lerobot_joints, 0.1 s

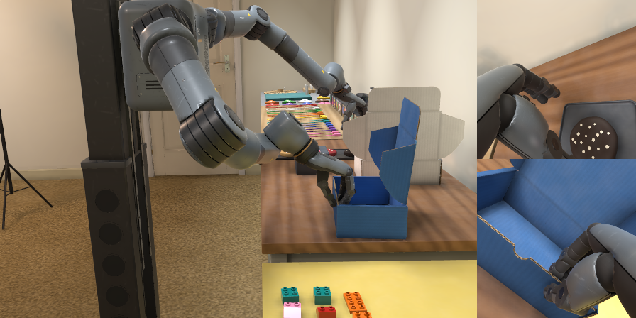R joints 27 54 -76 125 -6 -72 91, 450 -94 851, 11 1 -99, 99 1 11, 0, tips 17 37 123, 24 52 125, 6 52 124, -13 50 121. L joints 75 79 -121 70 76 -17 61, 612 623 900, -2 2 -100, -87 -49 1, 96, tips 17 11 123, 28 -100 125, 6 -105 125, -18 -104 122. Torso joints 709. Base. Camera 297 -1220 1247, -7 97 -25, 100 6 -4
{"right_j1.pos": 27.0, "right_j2.pos": 54.1, "right_j3.pos": -75.9, "right_j4.pos": 124.7, "right_j5.pos": -6.5, "right_j6.pos": -72.3, "right_j7.pos": 90.8, "right_grip.pos": 0, "right_thumb_x.pos": 17.2, "right_thumb_y.pos": 37.4, "right_thumb_z.pos": 123.0, "right_index_x.pos": 23.9, "right_index_y.pos": 52.2, "right_index_z.pos": 124.9, "right_middle_x.pos": 5.6, "right_middle_y.pos": 51.7, "right_middle_z.pos": 124.5, "right_ring_x.pos": -12.9, "right_ring_y.pos": 50.4, "right_ring_z.pos": 120.6, "left_j1.pos": 75.1, "left_j2.pos": 78.8, "left_j3.pos": -121.1, "left_j4.pos": 70.0, "left_j5.pos": 76.4, "left_j6.pos": -17.1, "left_j7.pos": 60.8, "left_grip.pos": 100, "left_thumb_x.pos": 16.6, "left_thumb_y.pos": 10.6, "left_thumb_z.pos": 122.6, "left_index_x.pos": 28.4, "left_index_y.pos": -99.8, "left_index_z.pos": 125.5, "left_middle_x.pos": 5.6, "left_middle_y.pos": -104.7, "left_middle_z.pos": 124.8, "left_ring_x.pos": -17.7, "left_ring_y.pos": -103.6, "left_ring_z.pos": 121.5, "t1.pos": 708.5, "forward.pos": 0.0, "left.pos": 0.0, "turn_left.pos": 0.0}

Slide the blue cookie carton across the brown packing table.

{"right_j1.pos": 26.9, "right_j2.pos": 55.4, "right_j3.pos": -76.1, "right_j4.pos": 125.1, "right_j5.pos": -6.4, "right_j6.pos": -70.1, "right_j7.pos": 89.7, "right_grip.pos": 0, "right_thumb_x.pos": 19.1, "right_thumb_y.pos": 52.1, "right_thumb_z.pos": 117.5, "right_index_x.pos": 23.0, "right_index_y.pos": 44.2, "right_index_z.pos": 121.6, "right_middle_x.pos": 5.6, "right_middle_y.pos": 48.7, "right_middle_z.pos": 122.7, "right_ring_x.pos": -13.0, "right_ring_y.pos": 48.0, "right_ring_z.pos": 119.5, "left_j1.pos": 70.4, "left_j2.pos": 75.0, "left_j3.pos": -120.3, "left_j4.pos": 65.5, "left_j5.pos": 74.9, "left_j6.pos": -14.2, "left_j7.pos": 63.6, "left_grip.pos": 100, "left_thumb_x.pos": 16.7, "left_thumb_y.pos": 10.8, "left_thumb_z.pos": 123.2, "left_index_x.pos": 28.6, "left_index_y.pos": -104.0, "left_index_z.pos": 123.9, "left_middle_x.pos": 5.6, "left_middle_y.pos": -105.0, "left_middle_z.pos": 124.7, "left_ring_x.pos": -17.3, "left_ring_y.pos": -103.8, "left_ring_z.pos": 121.5, "t1.pos": 708.5, "forward.pos": -0.1, "left.pos": 0.0, "turn_left.pos": 0.0}
